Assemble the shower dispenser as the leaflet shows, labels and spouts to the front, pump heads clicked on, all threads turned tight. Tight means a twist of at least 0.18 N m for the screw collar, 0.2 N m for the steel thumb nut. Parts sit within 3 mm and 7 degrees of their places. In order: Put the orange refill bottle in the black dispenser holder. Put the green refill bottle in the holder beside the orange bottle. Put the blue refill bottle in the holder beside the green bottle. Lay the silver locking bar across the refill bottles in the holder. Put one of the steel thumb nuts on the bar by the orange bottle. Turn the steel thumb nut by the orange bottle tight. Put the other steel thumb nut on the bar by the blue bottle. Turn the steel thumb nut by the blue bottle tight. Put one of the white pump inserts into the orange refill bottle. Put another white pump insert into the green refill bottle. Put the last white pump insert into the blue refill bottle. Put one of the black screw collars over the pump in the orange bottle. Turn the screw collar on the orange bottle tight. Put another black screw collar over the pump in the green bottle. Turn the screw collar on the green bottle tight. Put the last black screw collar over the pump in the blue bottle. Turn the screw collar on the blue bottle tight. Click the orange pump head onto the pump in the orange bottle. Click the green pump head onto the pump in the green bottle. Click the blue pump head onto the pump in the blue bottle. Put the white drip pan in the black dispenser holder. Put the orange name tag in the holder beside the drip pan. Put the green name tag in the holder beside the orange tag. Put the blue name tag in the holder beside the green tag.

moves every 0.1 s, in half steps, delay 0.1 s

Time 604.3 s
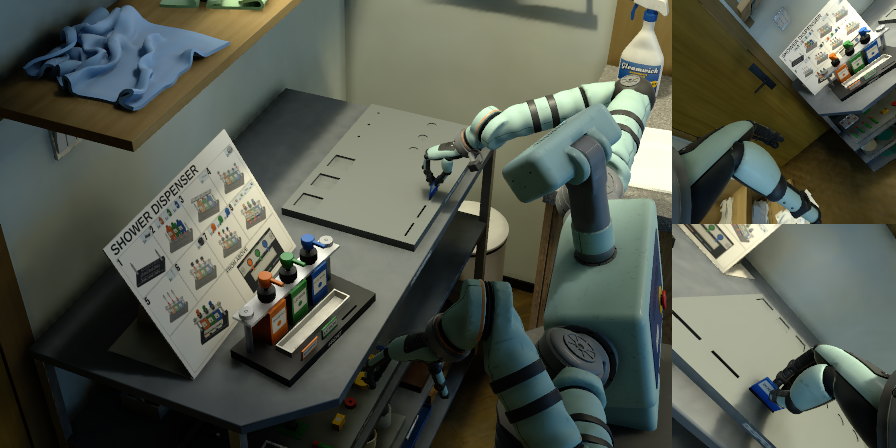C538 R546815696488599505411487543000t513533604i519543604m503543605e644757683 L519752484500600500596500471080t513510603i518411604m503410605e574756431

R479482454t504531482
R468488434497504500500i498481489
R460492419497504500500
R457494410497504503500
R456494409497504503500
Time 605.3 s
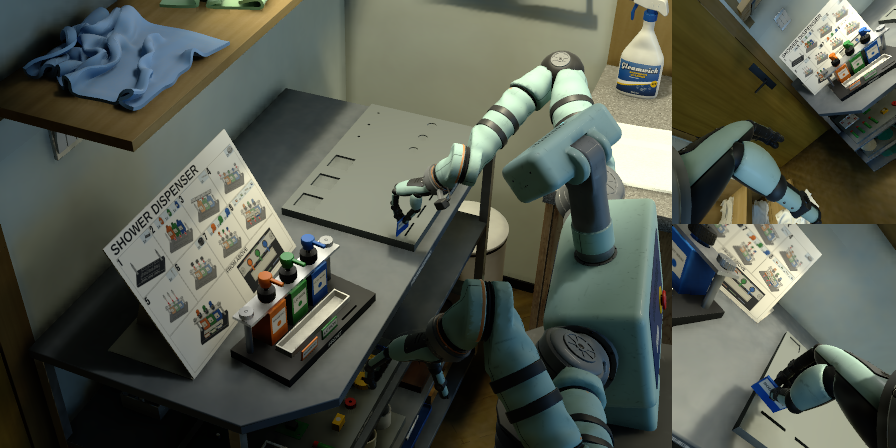C538 R524812651486599502415487551000t513534603i518543604m504543605e601743686 L518753484500600500596500471080t513510603i518411604m503410605e574756431

R457492407496506502500
R457494407497504503500
R457494407497504503500
R456494409497504503500
R456494409497504503500
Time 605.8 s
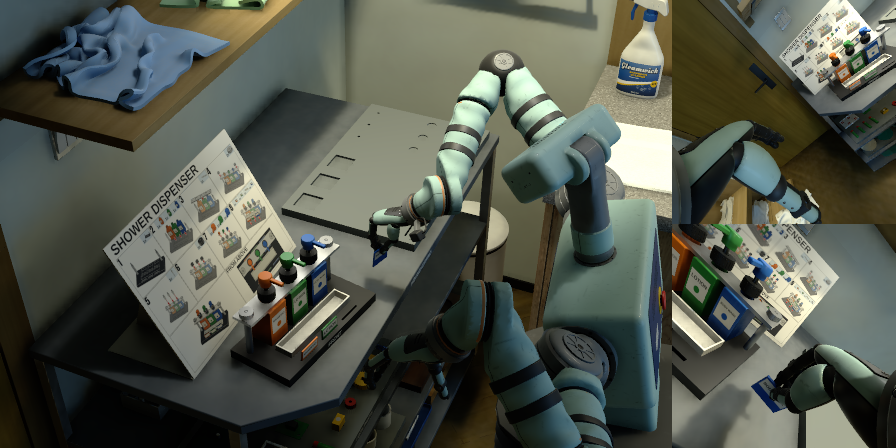C538 R511811625485599500418487555000t513534603i518543604m504543605e570735670 L518753484500600500596500471080t513510603i518411604m503410605e574756431

R457494410496504502500
R460496413496504502500
R463498418497502503500m501487492
R471502436e457500434
R479506457499500501500e471504455
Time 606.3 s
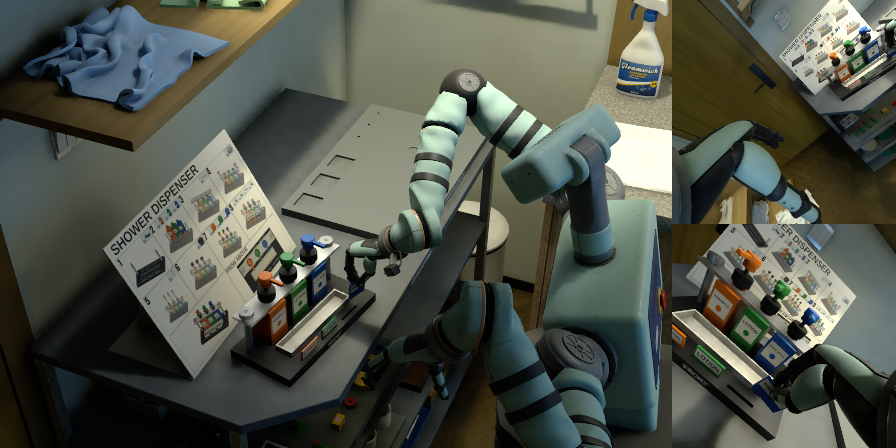C538 R500811602484599499419487558000t513534603i518543604m503542605e553734649 L518753483500600500596500471080t513510603i518411604m503410605e574756431

R490516478
R500522494
R501514501
hold
hold
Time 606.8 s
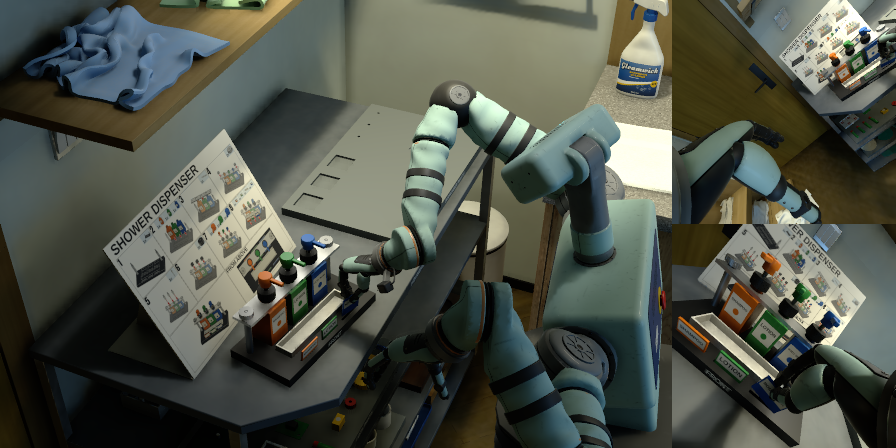C538 R499815599484599499420487558000t513534603i518543604m503542605e549736645 L518753484500600500596500471080t513510603i518411604m503410605e574756431

hold
hold
R503498503
R503498506t503530483i498481489
hold
hold
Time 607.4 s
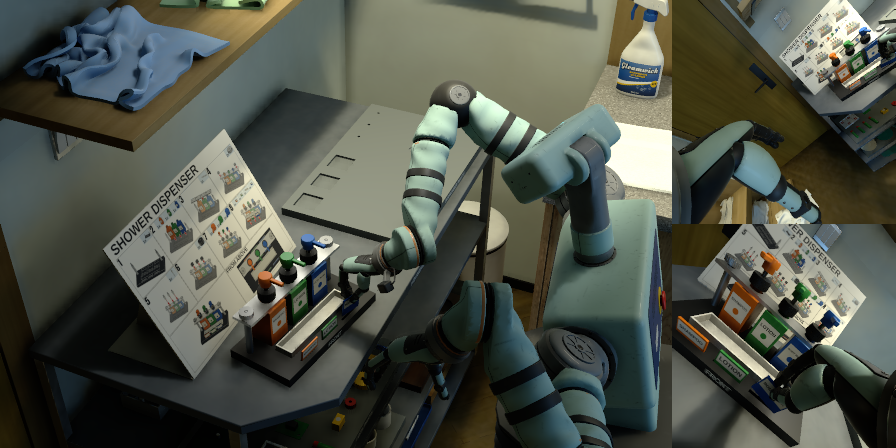C538 R499815600483599499420487558000t513534603i518543604m503542605e550736646 L518753484500600500596500471080t513510603i518411604m503410605e574756431

hold
R501498501501496499500
R502500504503490497500
R500502506501488496500
R500500506500490497500
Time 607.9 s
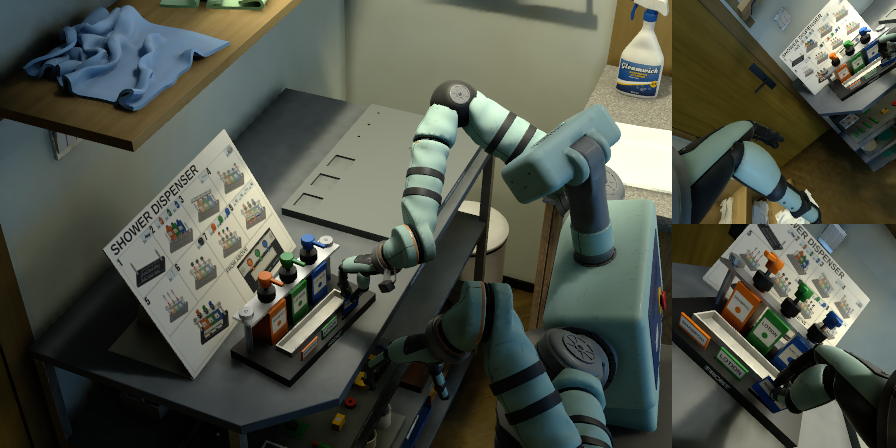C538 R499816600486599499416489553000t513534603i518543604m503542605e550737648 L518753484500600500596500471080t513510603i518411604m503410605e574756431

R500498503500494500500
hold
hold
hold
hold
R501500501499500499500
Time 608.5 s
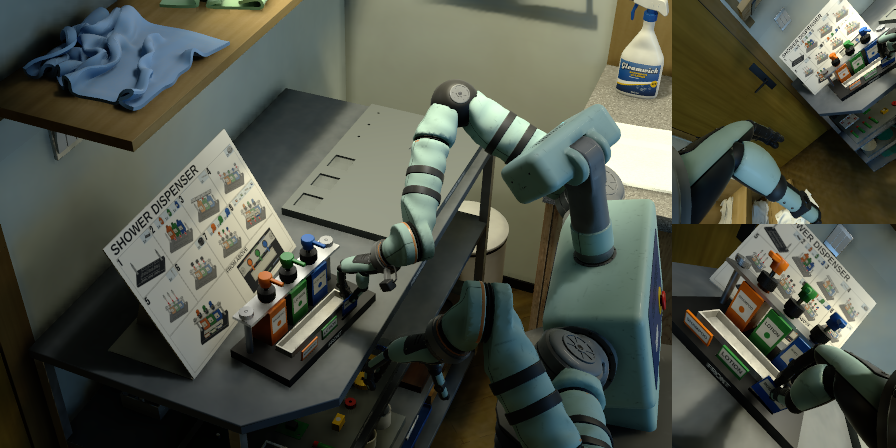C538 R498816600486599499415489551000t513534603i518543604m503542605e550738649 L518753483500600500596500471080t513510603i518411604m503410605e574756431

R500504500
R500504503499498499500
R502504504
R503502506
R504502504
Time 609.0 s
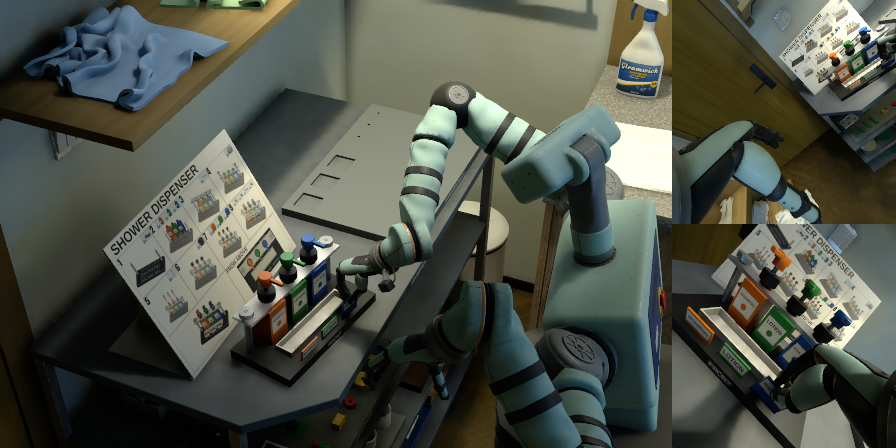C538 R498818601487599498414490550000t513534603i518543604m503542605e550739650 L518753484500600500596500471080t513510603i518411604m503410605e574756431

R504500504
hold
hold
R503500500504500498500t502529483m502486491
R501504499506500497500
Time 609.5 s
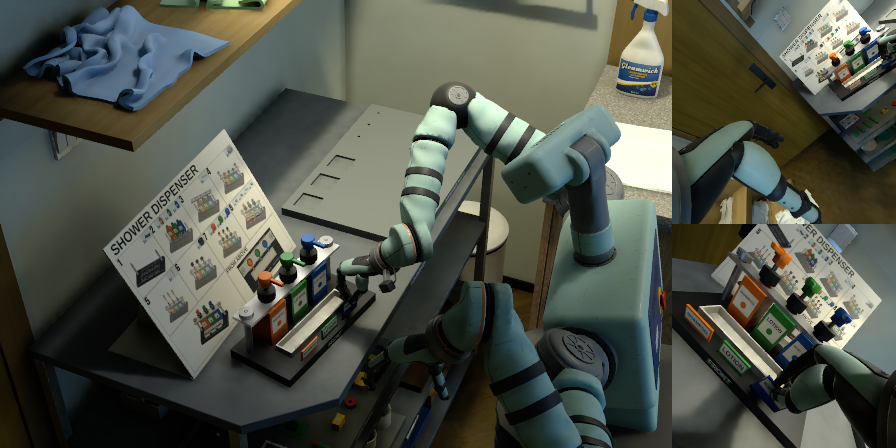C538 R498818601487599498414490550000t513534603i518543604m503542605e550739649 L518753484500600500596500471080t513510603i518411604m503410605e574756431

R500506497507500495500
R500506497508500494500
R500506497508500494500
R500504497507500495500
hold
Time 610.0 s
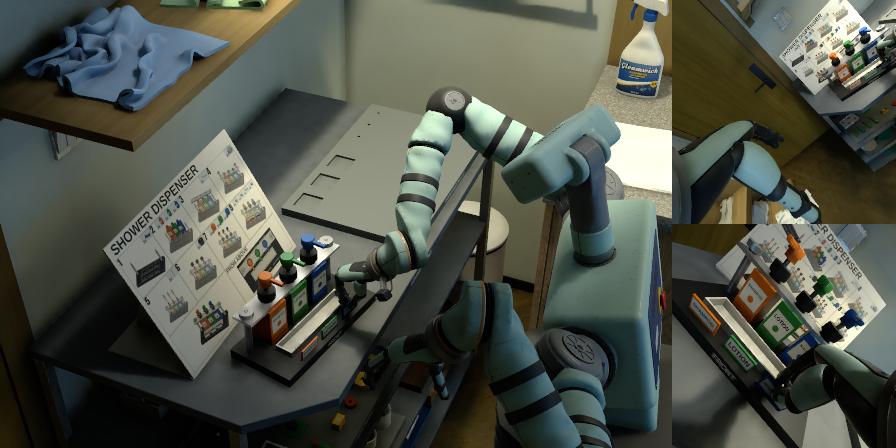C538 R498820600492600505414491549000t513534603i518543604m503542605e547740645 L518753484500600500596500471080t513510603i518411604m503410605e574756431

R503498500
hold
hold
Rt501523489i499486493m501489494
Rt500508497i500495498m500496498
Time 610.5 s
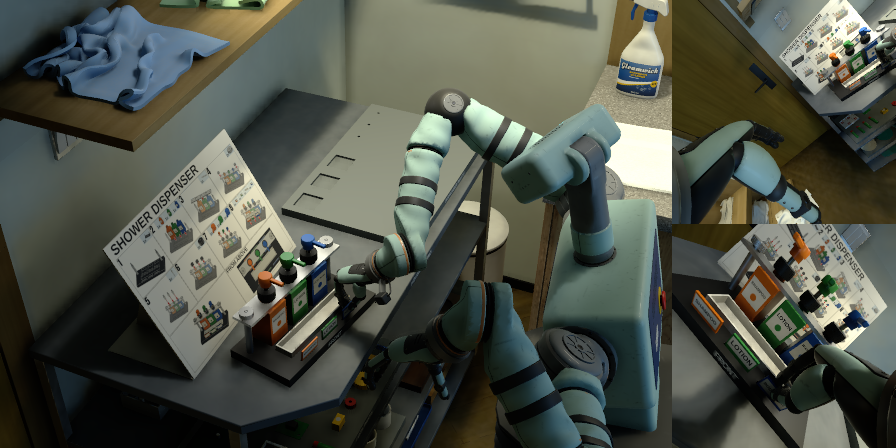C538 R498821600493600506413491549000t513534603i517543604m503542605e547740644 L518753484500600500596500471080t513510603i518411604m503410605e574756431

Rt500499500i501500500m499500500
Rt500499500i501501500m500501500
Rt500499500i500502500m500502500
Rt500499500i500502500m500502500
Rt500496500i500505500m500506500
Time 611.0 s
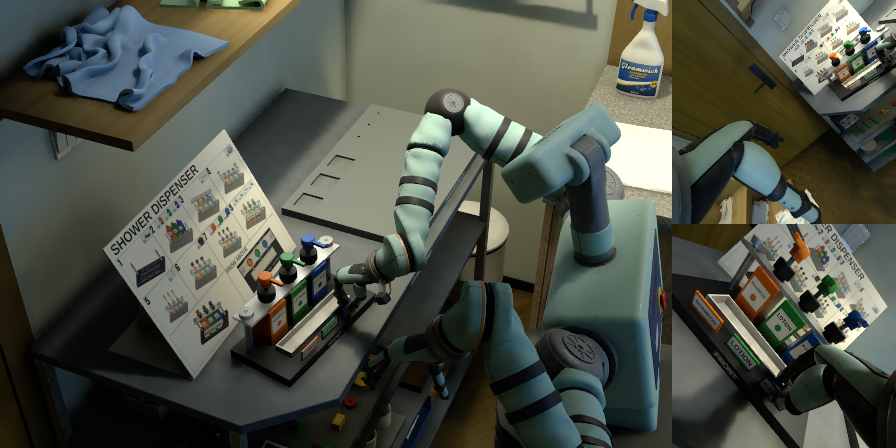C538 R498821600493600506413491549002t513531604i518546605m503545605e547740644 L518753484500600500596500471080t513510603i518411604m503410605e574756431

Rt500495500i500505500m500507500
Rt500497500
hold
hold
hold
R501482501
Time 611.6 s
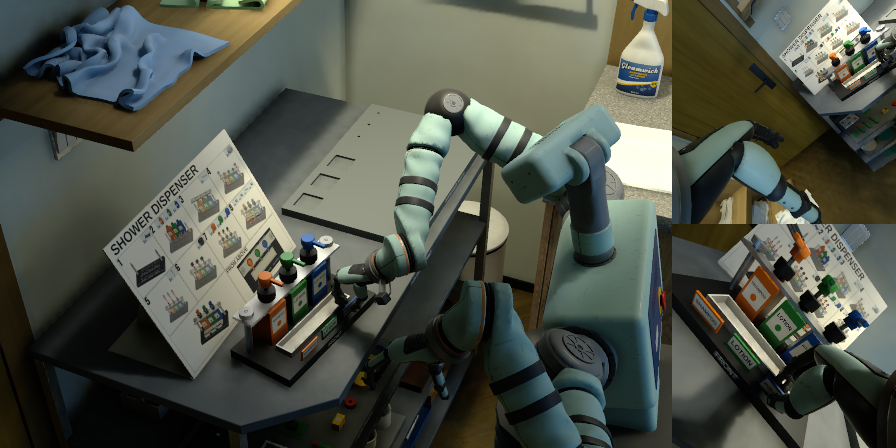C538 R498821600493600506413491549012t513527604i518551605m503552605e547740644 L518753484500600500596500471080t513510603i518411604m503410605e574756431

R503464503t500496500i500504500m501504500
R510448507500496500500t500490501i500510501m501509500
R519436512500490497500t500487500i500514500m500513500
R531426517498484496500t500490500i500510500m500510500
R541420523497478495500t500494500
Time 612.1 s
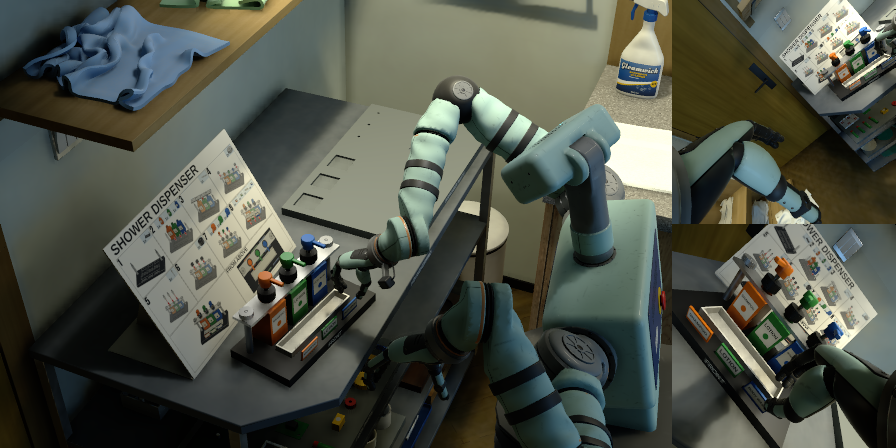C538 R500808602494600505411492545033t513517604i518562605m503562605e555732651 L518753483500600500596500471080t513510603i518411604m503410605e574756431

R547416529495474493500i500502500
R545418530495474493500
R543422527495476493500
R538430523498478493500
R531446517500486494500
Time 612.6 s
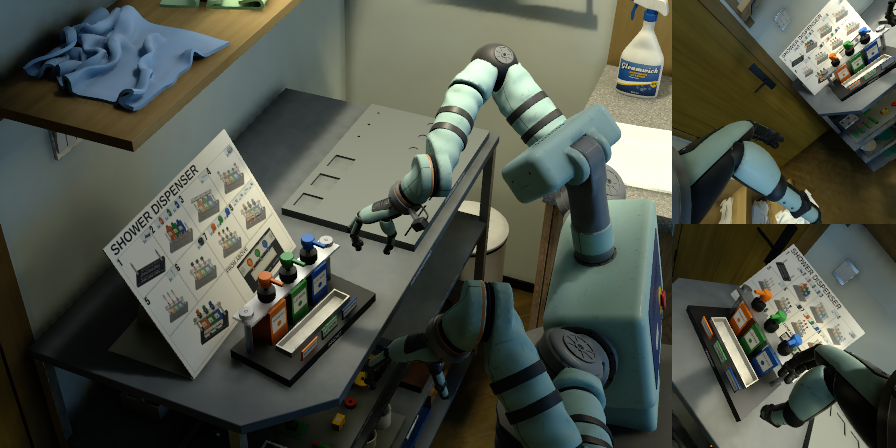C538 R512787609498600500403498523040t513513604i518566605m504566605e575726667 L519752484500600500596500471080t513510603i518411604m503410605e574756431

R521462513500492497500
R512480508
hold
hold
hold
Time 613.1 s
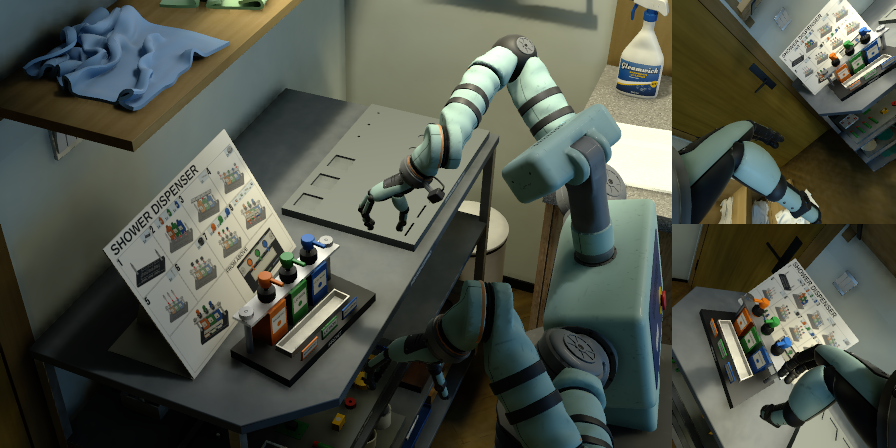C538 R515781611500600500402500517040t513513604i518566605m504566605e579726669 L518753484500600500596500471080t513510603i518411604m503410605e574756431

R503496500
hold
hold
hold
hold
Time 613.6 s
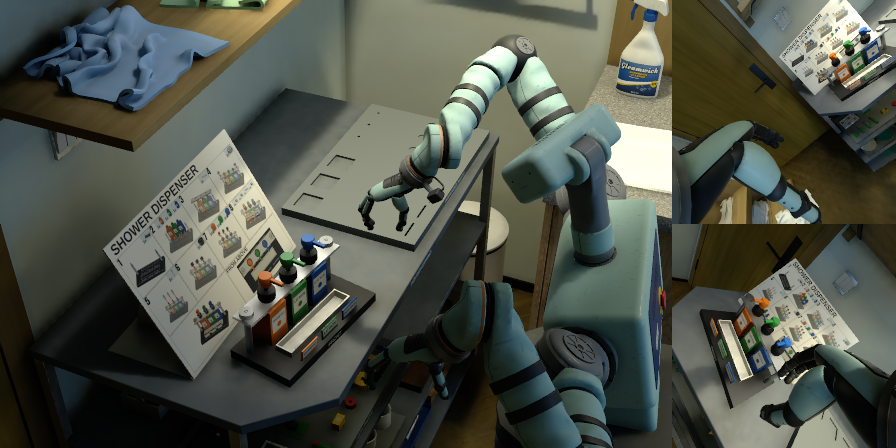C538 R515781611500600500402500518040t513513604i518566605m504566605e579726669 L518753484500600500596500471080t513510603i518411604m503410605e574756431

hold
hold
hold
hold
hold
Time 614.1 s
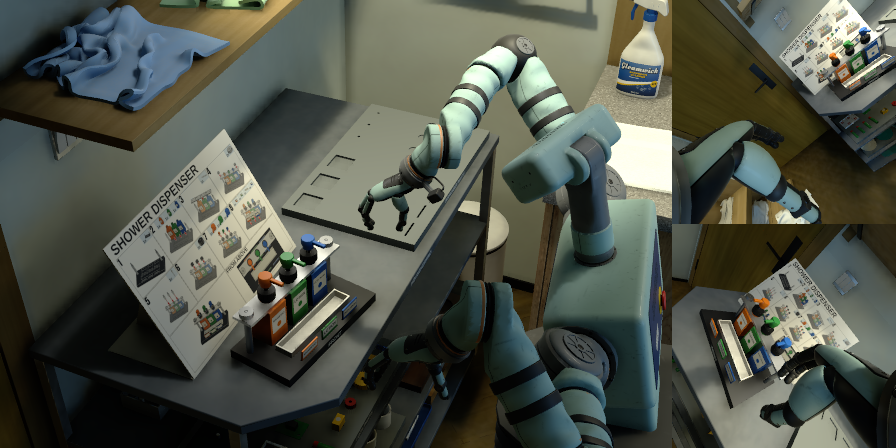C538 R515781611500600500402500518040t513513604i518566605m504566605e579726669 L518753484500600500596500471080t513510603i518411604m503410605e574756431

done
